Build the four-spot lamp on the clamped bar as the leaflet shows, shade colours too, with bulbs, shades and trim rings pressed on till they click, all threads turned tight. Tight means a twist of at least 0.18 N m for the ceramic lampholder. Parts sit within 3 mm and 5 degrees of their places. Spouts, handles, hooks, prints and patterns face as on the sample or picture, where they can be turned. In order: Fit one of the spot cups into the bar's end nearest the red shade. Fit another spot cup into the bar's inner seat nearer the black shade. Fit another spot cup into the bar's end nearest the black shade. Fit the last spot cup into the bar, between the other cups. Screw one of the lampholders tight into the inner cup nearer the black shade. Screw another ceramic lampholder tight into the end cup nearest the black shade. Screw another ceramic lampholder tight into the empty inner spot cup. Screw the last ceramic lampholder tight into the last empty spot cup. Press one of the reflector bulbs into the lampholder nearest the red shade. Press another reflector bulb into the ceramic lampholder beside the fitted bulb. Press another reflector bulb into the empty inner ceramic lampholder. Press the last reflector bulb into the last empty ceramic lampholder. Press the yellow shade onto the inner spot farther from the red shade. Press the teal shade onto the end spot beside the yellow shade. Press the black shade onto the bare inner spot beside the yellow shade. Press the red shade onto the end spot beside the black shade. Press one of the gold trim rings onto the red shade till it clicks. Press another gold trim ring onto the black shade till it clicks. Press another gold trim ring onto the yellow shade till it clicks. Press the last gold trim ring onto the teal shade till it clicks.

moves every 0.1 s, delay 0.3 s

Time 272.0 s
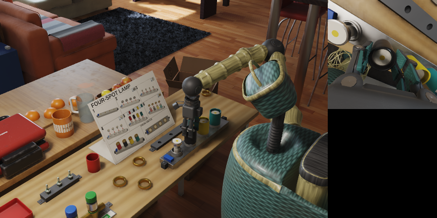C533 R531754604500600500545500589060e630686671

R499490499
R500486500
R500484500
R500488499
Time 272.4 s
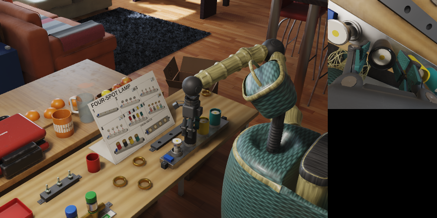C533 R531753604500600500545500589066e630686671

hold
R499499500
R500500500500500500476
R500500500
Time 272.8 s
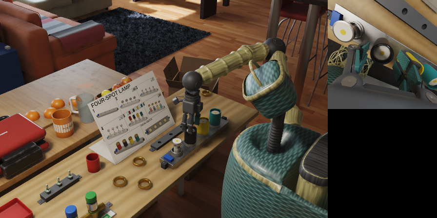C533 R531748603500600500545500589066e631684670

hold
hold
hold
R500504499
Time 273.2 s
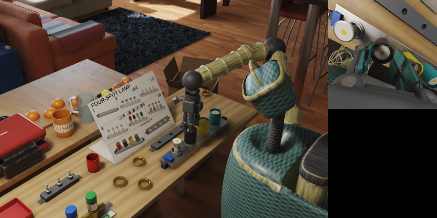C533 R531748604500600500545500589042e631684670

R500509499
R500511500
R500513500e497507503
R500516500e496509504
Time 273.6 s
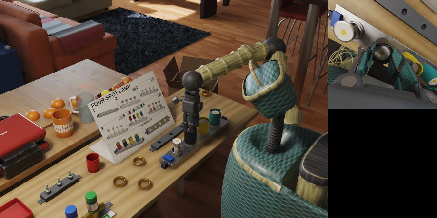C533 R531749604500600500545500589042e631684670

R500518500
hold
hold
R500512501
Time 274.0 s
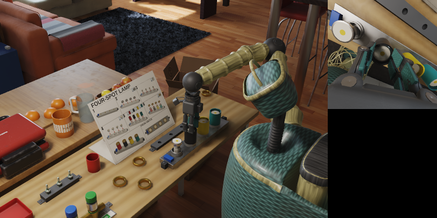C533 R531749603499600501545500589043e631684670

R500506501
R500500500
R499496500500500500525
R499495500
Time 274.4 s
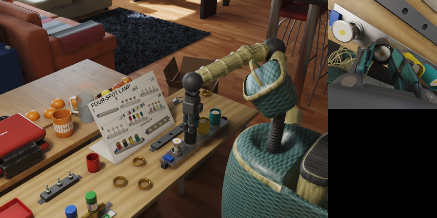C533 R531749604500600501545500589043e631684670

R500496499
hold
R500501500
R500508500
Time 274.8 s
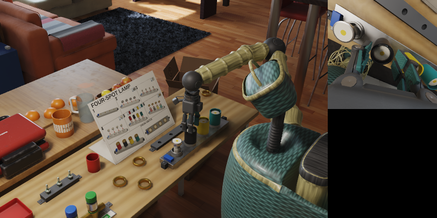C533 R531748604500600500545500589068e631683670

R500514500e496508503
R500515500
R500513500
R500507499
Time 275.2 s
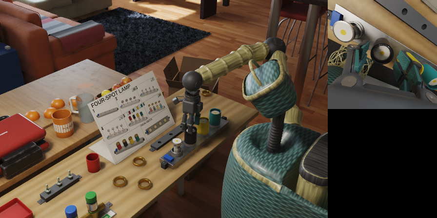C533 R531750604500600500545500589068e631685671

hold
hold
R500500499500500500491
hold
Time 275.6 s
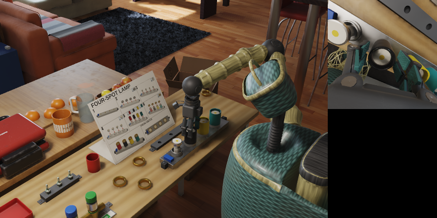C533 R531754604500600500545500589068e630686671

hold
hold
R500500500500500500460
R499500500500500500460
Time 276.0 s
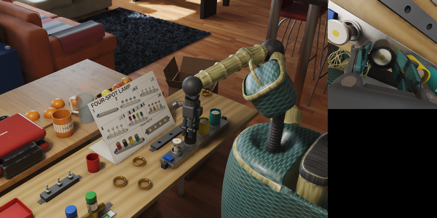C533 R531754604500600500545500589059e630686671

R499500500500500500490
R500500500500500500490
R500500500500500500490
hold
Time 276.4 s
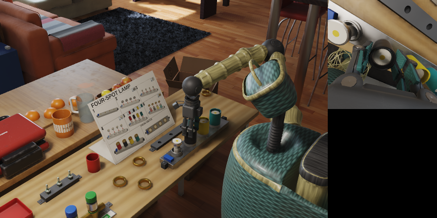C533 R531754604500600500545500589055e630686671

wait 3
R499499500
hold
hold
R500500500
R500501500
hold
hold
R499501500500500500516
hold
R500501500
hold
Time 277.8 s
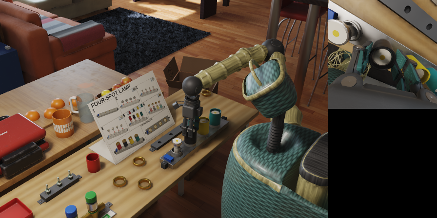C533 R531754604500600500545500589061e630686671

R500493499
R500482499
R497473498e500491496
R492470496e494489495
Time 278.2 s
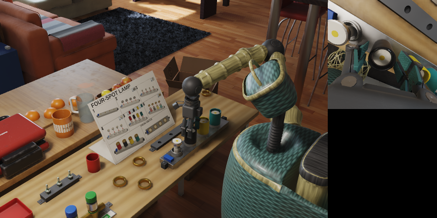C533 R531754604500600500545500589071e630686671

R481477492500500499505e480485493
R467487485e463483492
R456497480e449484490
R451503477e445486489
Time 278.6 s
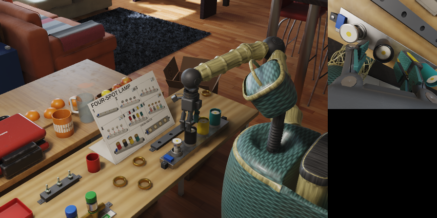C533 R527742602500600500545500589072e627680669

R450505476e444489486
R450505476500500501500e445492484
R449505476e445495483
R448505476e446496481
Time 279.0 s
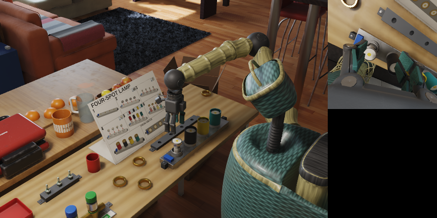C533 R507742592501600500545499589076e603674663

R449506476e448498479
R449506476e450501478
R449505476e451502476
R449506477e453504475
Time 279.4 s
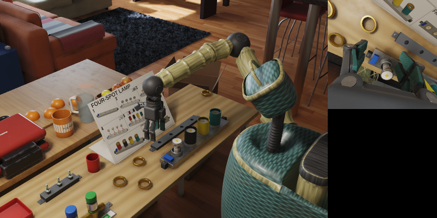C533 R485744582501600500545499589076e579672654

R448505477e454505473
R448505477e455507472
R448506479e457509471
R447506483e459510470
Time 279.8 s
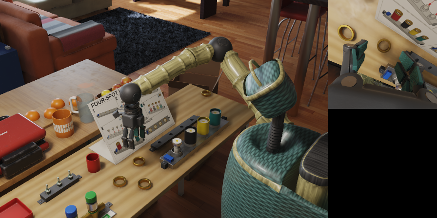C533 R463747571501600500545499589076e558674643

R447505489e462513471
R448505496e466514473
R454506502e471515477
R463507505e478514483
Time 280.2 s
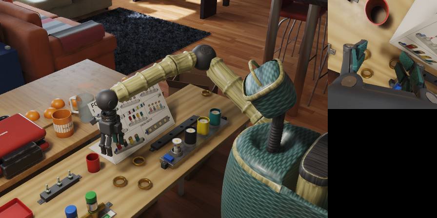C533 R440749564501600500545500589076e540678629

R474508505e485511489
R486508504e491508495
R494506503
hold
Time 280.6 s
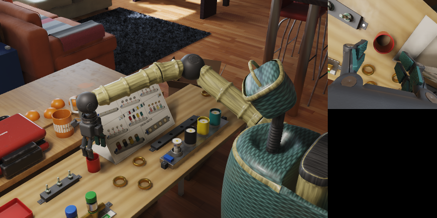C533 R424752564501600500545500589076e530684621

hold
R500500500
hold
hold
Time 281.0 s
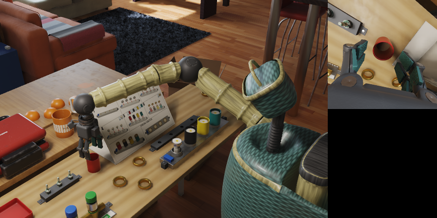C533 R423753565500600500545500589076e529685621

hold
R500500501
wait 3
R501509500
R501517501
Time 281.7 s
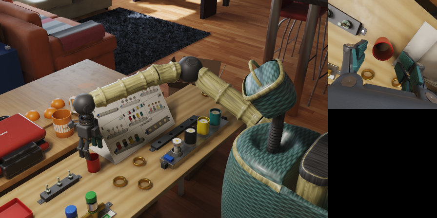C533 R423753565500600500545500589076e529686621

R500521501
R500520500e497510503
R500516499e498510503
R500511500e499506502
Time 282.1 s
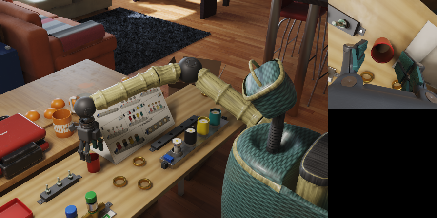C533 R423759566500600500545500589076e528687621

Re500502501
R501501500
R501500500500500500460
R500500500500500500460
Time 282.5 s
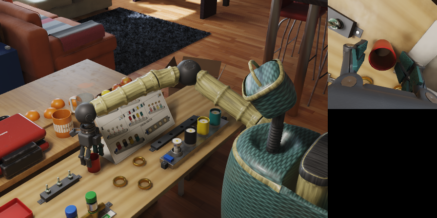C533 R423764566500600500545500589076e528690622

R500500500500500500460
R500500500500500500460
R500500500500500500490
R500500500501500500490
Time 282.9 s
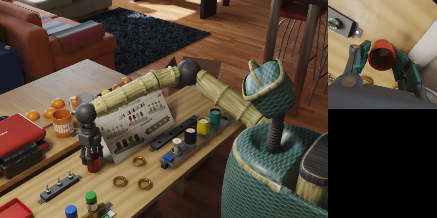C533 R423764566500600500545500589055e528690622

R500500500501500500490
hold
hold
hold
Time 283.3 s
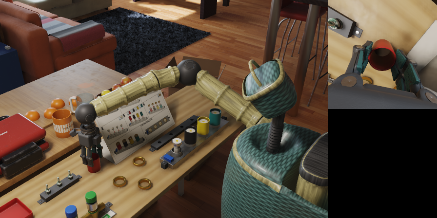C533 R423764566500600500545500589055e528690622

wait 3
R501489500
R502477500500499500500e505490500
R507465499e509485502
R515460500500499500500e514480505
R528463501500499500500e523477512
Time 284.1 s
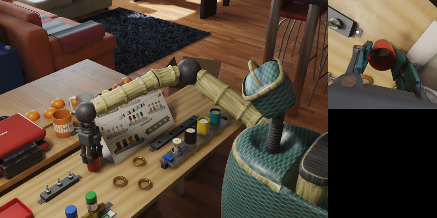C533 R423760566500600500544500590055e529688622

R539471501500499500500e529479519
R547482501
R551489502499498499500
R552493503e536488526
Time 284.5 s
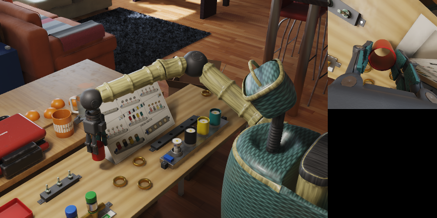C533 R434745566499600501543500590055e538679627

R552494506500499499500e537491526
R551494509500499499500e538492525
R551493511500498499500e539493524
R550493514e541495524
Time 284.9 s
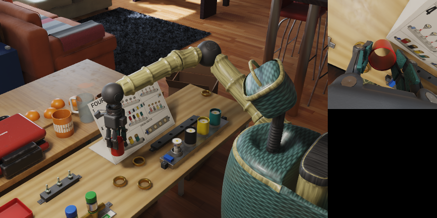C533 R456742568499600501541500591055e554672638

R549493517499499499500e543497523
R548493520499499498500e545499523
R547494522500498499500e545501522
R543494522e544502520
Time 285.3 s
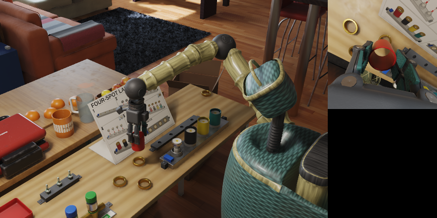C533 R478739574499600500539500592055e572670649

R539494521500499499500e541504517
R533496517e535504513
R526497514500499499500e527505510
R517497509e518502506
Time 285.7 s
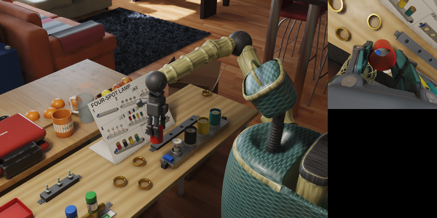C533 R497736584499600500537500593055e591671658

R509498505
R504500502
hold
R500500500
